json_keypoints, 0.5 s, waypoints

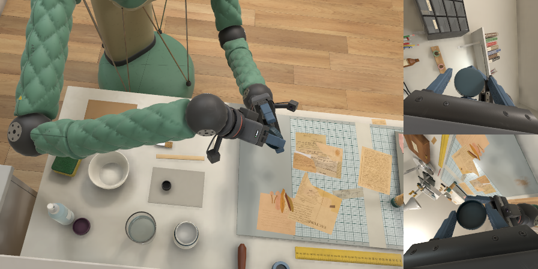R 844 -186 254, 49 62 -62, -76 -4 -64, 65. L 845 -164 251, 64 -51 57, -65 3 76, 82. Camera 962 -574 1020, -27 32 -91, 65 76 7
{"right": {"points": [785.9, -260.5, 328.0, 876.5, -184.3, 281.3, 811.8, -187.8, 226.8]}, "left": {"points": [767.6, -101.8, 182.7, 811.9, -161.9, 289.6, 877.7, -165.2, 211.7]}}

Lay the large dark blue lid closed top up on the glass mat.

{"right": {"points": [786.6, -260.5, 328.3, 883.7, -184.0, 287.0, 805.9, -188.2, 221.6]}, "left": {"points": [767.2, -102.2, 182.5, 818.0, -162.7, 281.7, 870.9, -165.3, 219.1]}}
